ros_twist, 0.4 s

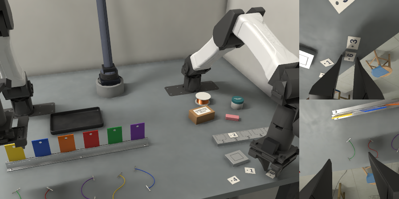R 397 -296 128, 6 1 -100, -2 100 1, 75. L 526 328 15, 10 -20 -97, 89 45 0, 28. Camera 985 -131 582, -81 23 -53, 27 96 1

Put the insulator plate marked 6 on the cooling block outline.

right_twist: {linear: {x: 0.000, y: 0.000, z: 0.000}, angular: {x: 0.00, y: 0.00, z: 0.00}}
right_gripper: {position: 0.075}
left_twist: {linear: {x: 0.001, y: -0.001, z: -0.004}, angular: {x: 0.00, y: 0.00, z: 0.00}}
left_gripper: {position: 0.024}
